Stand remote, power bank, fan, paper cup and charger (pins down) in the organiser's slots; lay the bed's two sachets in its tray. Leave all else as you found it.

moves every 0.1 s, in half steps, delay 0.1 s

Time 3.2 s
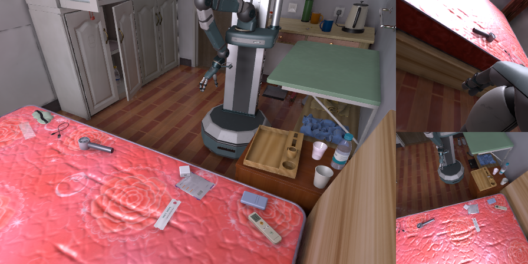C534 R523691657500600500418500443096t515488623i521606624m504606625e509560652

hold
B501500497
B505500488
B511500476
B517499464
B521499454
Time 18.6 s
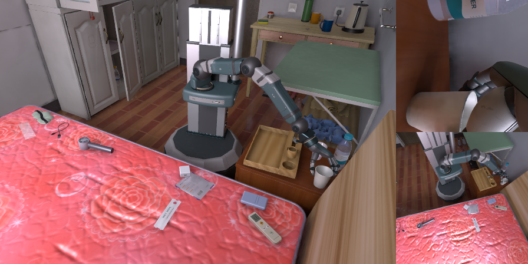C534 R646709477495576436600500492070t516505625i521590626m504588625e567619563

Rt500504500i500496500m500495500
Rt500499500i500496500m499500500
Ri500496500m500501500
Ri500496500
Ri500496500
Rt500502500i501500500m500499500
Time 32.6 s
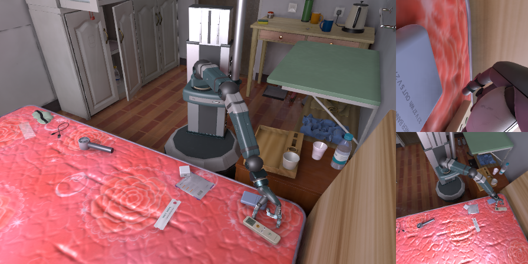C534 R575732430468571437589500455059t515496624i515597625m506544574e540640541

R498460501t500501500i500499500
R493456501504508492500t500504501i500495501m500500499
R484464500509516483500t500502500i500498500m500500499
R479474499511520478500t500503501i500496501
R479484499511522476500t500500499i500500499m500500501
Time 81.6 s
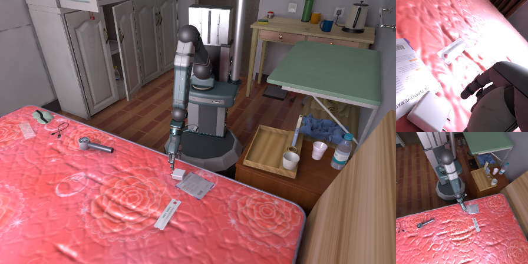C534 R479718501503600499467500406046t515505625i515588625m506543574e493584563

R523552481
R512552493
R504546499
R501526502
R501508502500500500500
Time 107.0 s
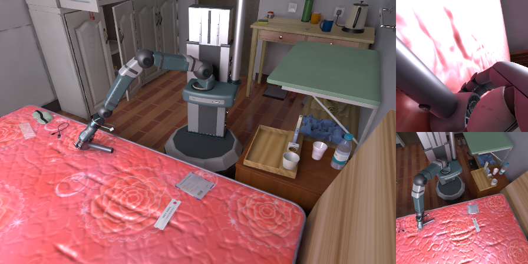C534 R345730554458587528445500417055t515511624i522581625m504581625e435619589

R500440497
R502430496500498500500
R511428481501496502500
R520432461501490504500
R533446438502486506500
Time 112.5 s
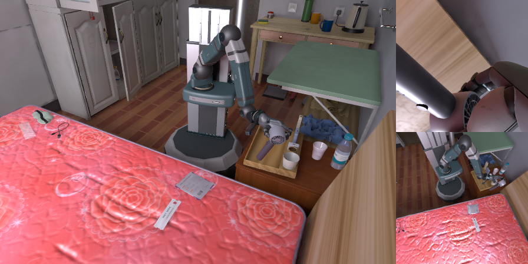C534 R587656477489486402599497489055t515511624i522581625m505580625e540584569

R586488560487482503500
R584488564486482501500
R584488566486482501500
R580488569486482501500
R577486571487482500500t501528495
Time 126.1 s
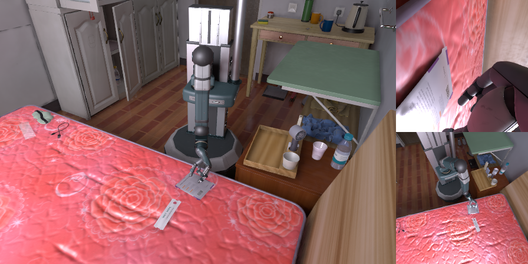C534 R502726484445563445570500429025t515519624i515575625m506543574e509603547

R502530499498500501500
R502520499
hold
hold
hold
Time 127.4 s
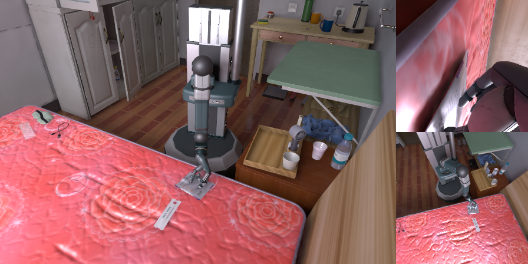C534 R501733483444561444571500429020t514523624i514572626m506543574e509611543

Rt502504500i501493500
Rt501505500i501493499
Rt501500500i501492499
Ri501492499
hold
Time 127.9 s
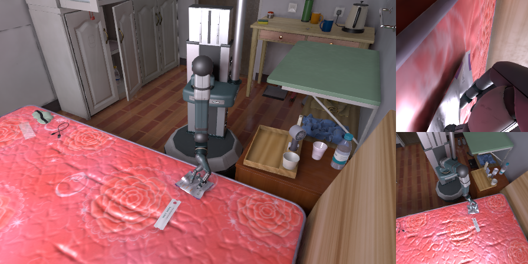C534 R501733483444561444571500429016t514525624i515569626m506543574e509611543

Ri501494500
Ri501494500
Ri501494500
Ri501492499
Ri501491499
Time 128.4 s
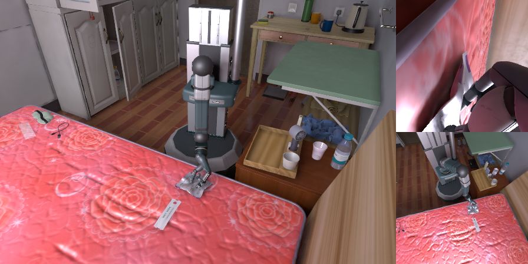C534 R501733483444561444571499429014t514524624i515563626m506543574e509611543

Rt501500500i501491499
Rt501502500i500496499
Rt501507499i501492497m500500499
Rt502512498i502488496m500500497
R500504503t502513497i502486495
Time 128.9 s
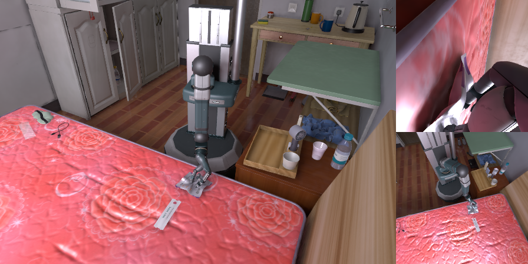C534 R501733483444561444571499429010t514526624i516557626m506543574e509611543

Rm500500497
Rt502508498m500500497
Rt502508498m500500497
Rm500500497
Rm500500497
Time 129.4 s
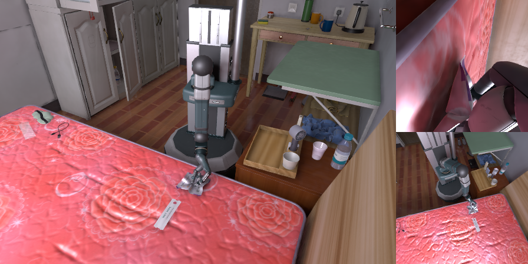C534 R501733483444561444571500429000t514532623i517551624m506544569e509610543

R500494500t502508498i502491497m500500497
R501476502m500500497
R501460502m500500497
R500448503t501509498i501492497
R500444500m500501498
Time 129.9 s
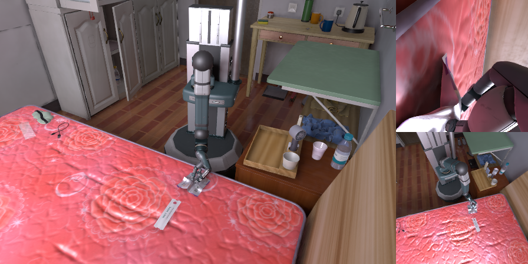C534 R502727483444562444571500429000t515532623i518550624m506544564e509606545

R500448500503500500500t501510497
R500460500t502511497i501491497
R498478501500500500500
hold
Rt502512497
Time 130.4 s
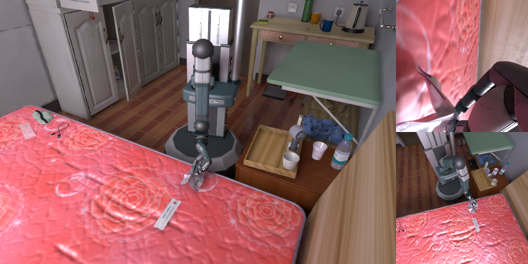C534 R502717483444562445571501430001t514531624i517549624m506545563e509595552

Ri501491497
hold
R507498499i502490496
R528490503503496498500t502513497
R553480506505492496500
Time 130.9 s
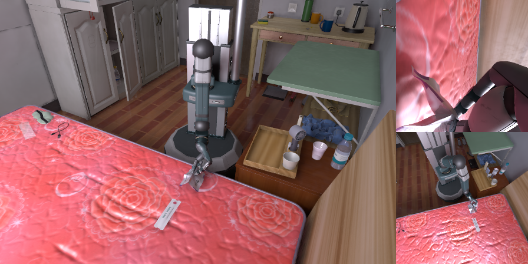C534 R503716483445562444571500430000t514532624i517549625m506545563e509595552

R573470508503488495500i501489496
R588466511505486493500
R596462515508484494500
R597460520508484494500t503514496i502487495
R598462524507484492500
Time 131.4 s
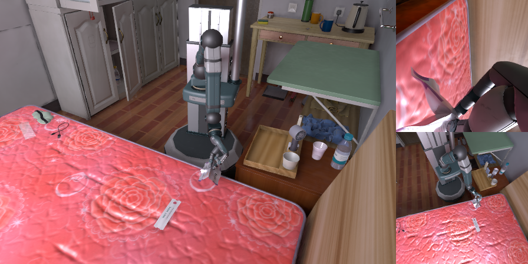C534 R525708487456568442580500440000t513532624i517550625m506545563e518586559

R599466528508484494500
R597470532509484493500
R598474537509484493500
R598478542509484495500
R596482546509484495500
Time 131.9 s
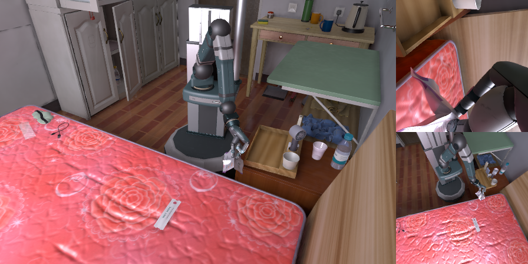C534 R552699495469575442588499452000t513533624i517550625m506545563e528578571

R595486552509484495500t503514496
R593490556509484495500
R591496560510484497500
R588500563510484497500
R584504566510484497500
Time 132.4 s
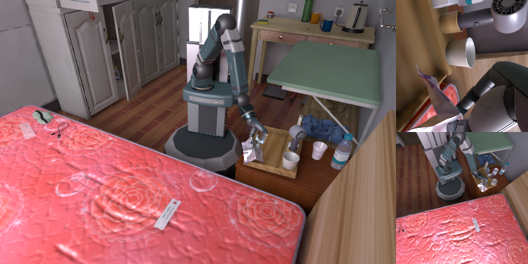C534 R576697510480581445594500467000t513533624i517550625m506545563e535574580

R575514565509484498500
R558536551506488498500
R537558534506494498500
R519570518
R509570508500498500500
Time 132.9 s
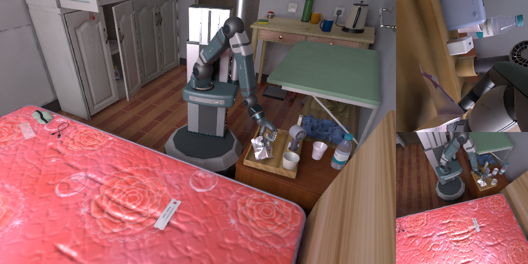C534 R591707523487585449597500476000t513533624i517550625m506545563e545578581

R502564503
R501550502
R501526502
hold
hold
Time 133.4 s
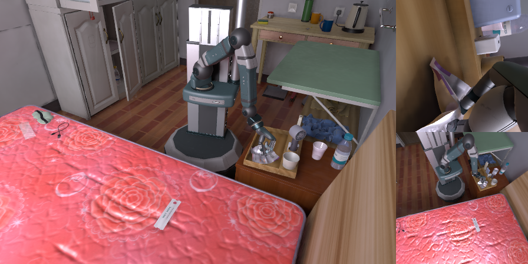C534 R592719523488585448597500477000t513532624i517549625m506545563e552588573

Rt504515496
hold
R500502500t503512497i501492497m500500502
Rt503504499i499505500m500499506
Rt503497500i498515501m500498508
Rt503495500i498517501m500500506
Ri498517499m500500506
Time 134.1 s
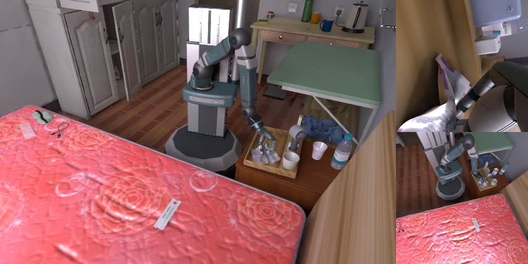C534 R592719524488585448597500477003t515531624i516556626m506543570e553588573

Rt500497500i499508499m500500502
Ri500502500m500500502
Rm500500501
R500492500i500499500
R500484500t500497500i500502500
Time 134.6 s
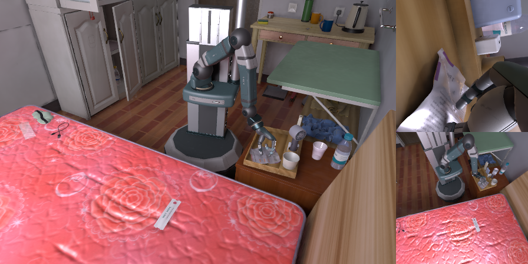C534 R592719524488585448597500477013t515527624i515567626m506543574e553588573

R498472501t500496500i500504500
R500460500t500497500i500503500
R500442500t500495500i500504500
R500428500t500497500
R500428500t500496500i500504500
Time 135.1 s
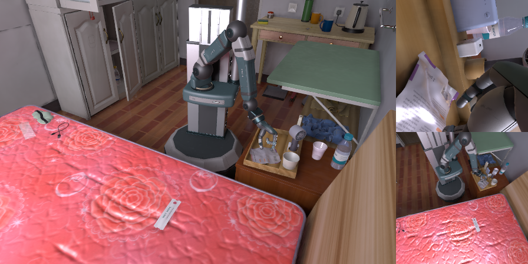C534 R592708524488585448597500477020t515522624i515571626m506543574e548581578

R500440500
R500462500
hold
hold
hold
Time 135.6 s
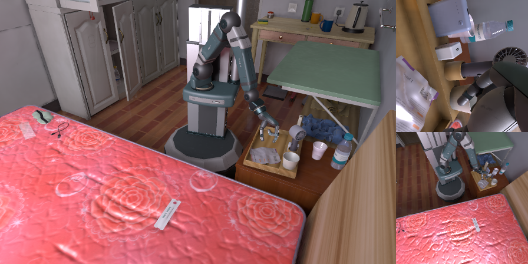C534 R592697524488585448597500477025t515519624i515574626m506543574e541573586

R487504477498504501500
R474508452497510500500t501499500i500501500
R461510432496514501500
R449510420494516502500t500498500i500501500
R440510415494516502500
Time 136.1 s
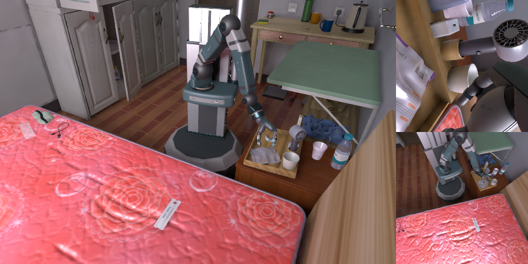C534 R586699512483584448595500470026t515519624i515575626m506543574e540576582

R436510416494516502500i500501500
R431510417494518502500
R428510419494518502500t500499500i500502500
R423510423494516502500i500501500
R419510427494516502500t500498500i500501500
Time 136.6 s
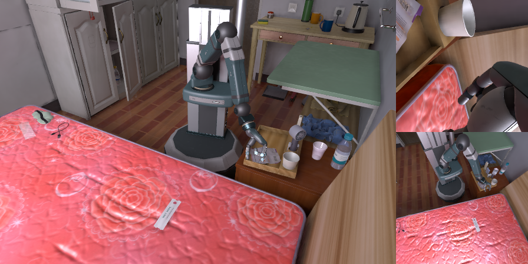C534 R568702490473581447589500455028t515517624i515577626m506543574e535581570

R416508429494516502500
R414510433494516502500i500501500
R412510437495516504500
R410508441495516504500t500499500i500502500
R408508445495516504500i500501500
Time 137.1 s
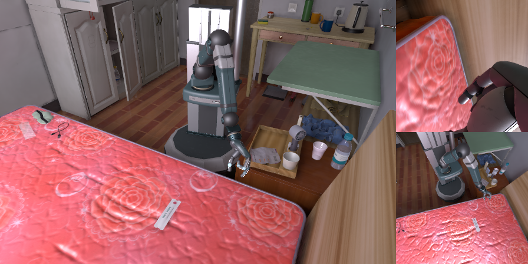C534 R545704471463578449581500442030t515516624i515578626m506543574e527587561

R405510448495514504500t500499500i500501500
R403510452495514504500t500499500i500501500
R401508456495516504500t500499500
R399508460495514504500t500499500
R400510464497514505500t500498500i500501500
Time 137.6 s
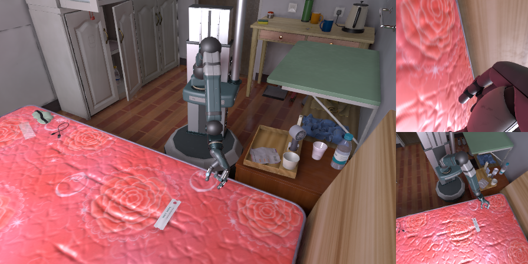C534 R518707458454574452572500431032t515515624i515579626m506543574e517593553

R398508469495514504500t500499500
R401508472495514504500t500499500i500501500
R414508479498512504500
R434504484498510504500
R463502491
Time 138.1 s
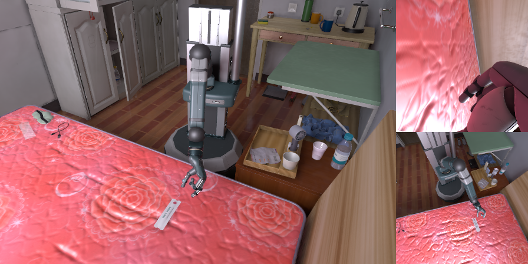C534 R493709450445571456563500422034t515513624i515580626m506543574e506599549

R486500498
hold
hold
R485516491498502501500
R469534484498504501500
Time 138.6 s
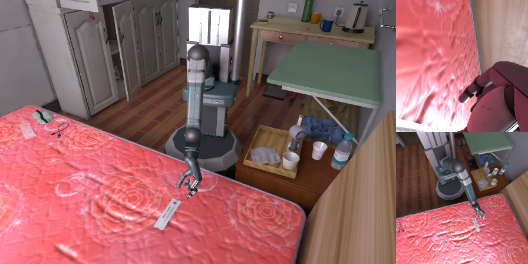C534 R490709449444571456562500421034t515513624i515580626m506543574e504600548

R456552476498504504500
R446556474497506505500
R444562475497506502500
R450560479497506502500
R469556487
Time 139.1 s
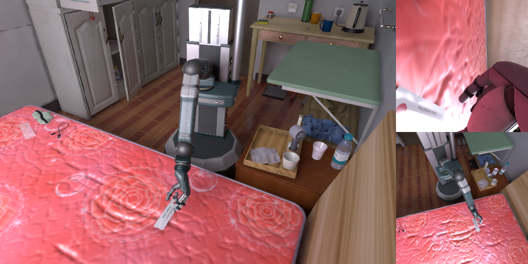C534 R476724443440568458558500418034t515513624i515580626m506543574e498615542

R485546494
R496534498498500501500
R499522498
hold
R501504502
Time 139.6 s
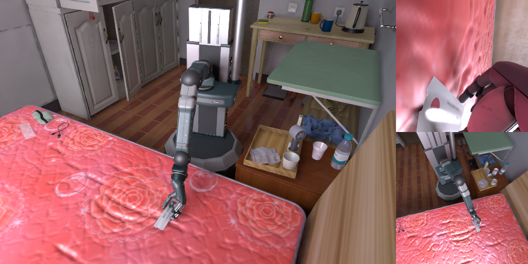C534 R473734441439567458557500418034t514513624i515580625m506543574e496626539

Rt501500500
hold
hold
Rt501505500i500495500
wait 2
Rt502505500i501494500
Ri501494500
Ri501494500
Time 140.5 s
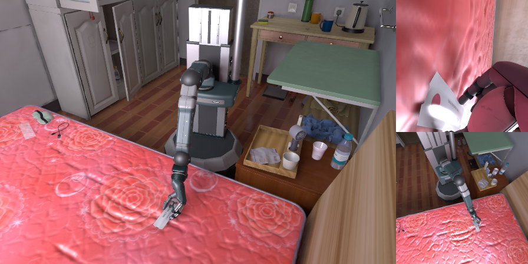C534 R473734441439567458557500418028t514517624i514577626m506543574e496626539

Rt501504500i500494500
Rt501504500i500494500
Rt501504500i500493500
Rt501505500i501493500
Rt501505500i501492500
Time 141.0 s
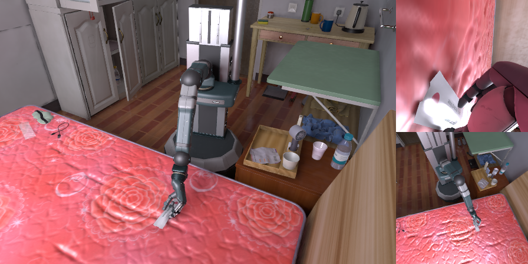C534 R473734441439567458557500418021t514521624i514570626m506543574e496626539

Rt501505500i501491499
Rt501505500i501491499
Rt501505500i501491499
Rt501505500
Rt501505500i501492500
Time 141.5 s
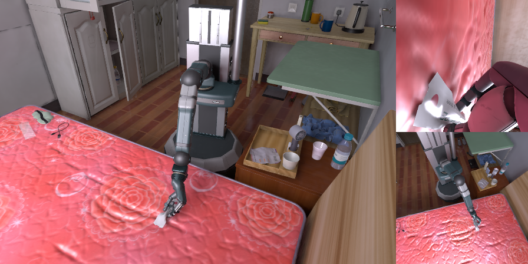C534 R473733441439567457557500418011t514527625i515562626m506543574e496626539

Rt501505500i501492500
Rt500506500i501491499
Rt500506500i502489498
Rt501507499i502490497
Rt500507500
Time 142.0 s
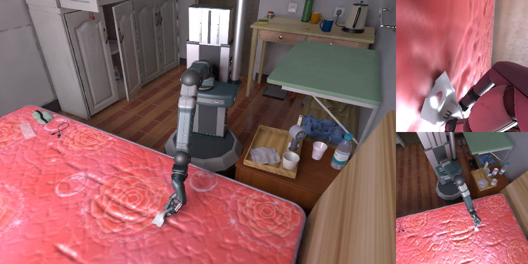C534 R473733441439567457557499418001t514533625i516555627m506543574e496626539

Rt500506500
hold
Rt501508497i501494498
Rt502512496i502489497m500500497
Rt502516494i503485494
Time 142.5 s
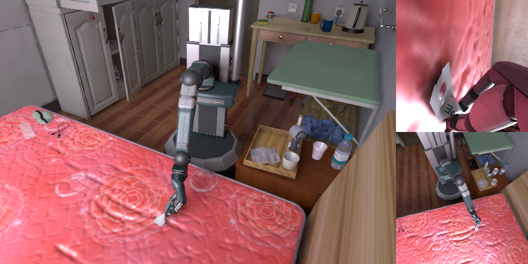C534 R473733441439567457557499418000t514536625i516553626m506543574e496626539

Rm500500497
Rm500500497
Rm500500497
Rm500500497
Rm500500497
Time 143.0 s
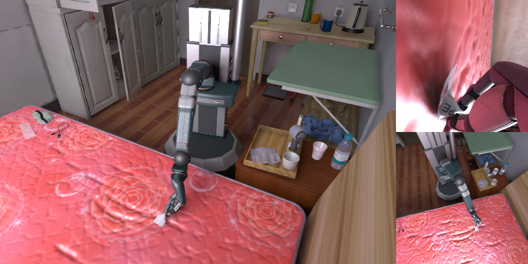C534 R473733441439566457557499418000t515537625i518553626m506544569e496626539

Rm500500497
R501492504m500500497
R501468502m500500497
R500446497500500500500t501513496i500486495m500501498
R500442500t501509497i499490497m500501498
